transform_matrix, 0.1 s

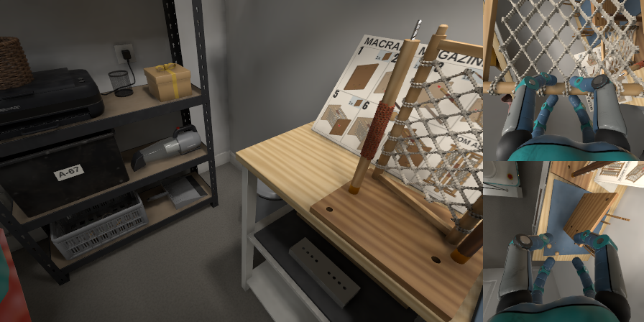R 359 -249 401, 35 3 -94, 72 -65 24, 46, tips 0 -30 123, 29 0 123, 0 30 123, -30 0 123. L 534 94 568, 59 -60 -53, -76 -19 -62, 30, tips 0 22 121, 22 0 123, 0 -21 122, -21 0 122. Base. Head 41 37. Camera 140 57 378, 61 52 -60, 65 -76 0
right matrix: 0.599 0.722 0.346 0.359 0.762 -0.647 0.032 -0.249 0.247 0.244 -0.938 0.401; gripper: 0.046; thumb: 0.000 -0.030 0.123; index: 0.029 0.000 0.123; middle: 0.000 0.030 0.123; ring: -0.030 0.000 0.123
left matrix: -0.275 -0.758 0.591 0.534 -0.774 -0.190 -0.604 0.094 0.570 -0.624 -0.535 0.568; gripper: 0.030; thumb: 0.000 0.022 0.121; index: 0.022 0.000 0.123; middle: 0.000 -0.021 0.122; ring: -0.021 0.000 0.122
base: 0.000 0.000 0.000
head: 0.708 0.641

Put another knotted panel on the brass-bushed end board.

right matrix: 0.606 0.717 0.343 0.360 0.756 -0.653 0.030 -0.252 0.246 0.241 -0.939 0.400; thumb: 0.000 -0.029 0.122
left matrix: -0.276 -0.763 0.585 0.537 -0.770 -0.189 -0.610 0.088 0.576 -0.618 -0.535 0.567; gripper: 0.015; thumb: 0.000 -0.005 0.104; index: -0.021 -0.003 0.090; middle: 0.000 0.020 0.084; ring: 0.020 -0.003 0.086
base: 0.002 0.001 -0.011
head: 0.441 0.597
